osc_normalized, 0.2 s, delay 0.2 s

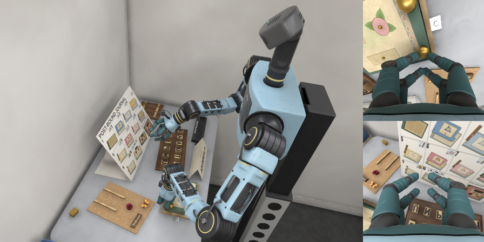R 483 -82 197, 71 27 -65, 36 -93 0, 16, tips 19 -16 131, 19 16 131, -19 16 131, -19 -16 131. L 354 170 48, 7 -3 -100, 29 96 0, 12, tips 18 13 129, 19 -15 130, -19 -5 130, -19 5 130. Base. Camera 254 830 1083, 9 -76 -64, -98 -19 9

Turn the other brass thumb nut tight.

[0.000, 0.000, 0.000, 0.000, 0.000, 0.000, 0.71, 0.000, 0.000, 0.000, 0.000, 0.000, 0.000, 0.000, 0.000, 0.000, 0.000, 0.000, 0.000, -0.001, 0.009, 0.007, 0.008, 0.005, 0.070, 0.61, 0.004, 0.030, 0.003, 0.000, -0.032, 0.002, 0.000, -0.032, 0.003, 0.000, 0.032, 0.003, 0.000, 0.000, 0.000]
